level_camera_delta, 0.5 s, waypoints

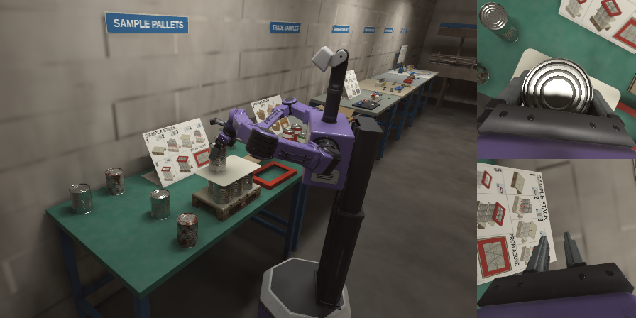R -58 543 1572, -98 -1 20, 1 -100 0, 29. L -65 581 1298, -41 89 18, 39 0 92, 89. Base. Camera 847, 3 42 91, 100 -6 0

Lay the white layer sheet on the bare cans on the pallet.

R501499500500500500500 L495511502500500500505 B500500500
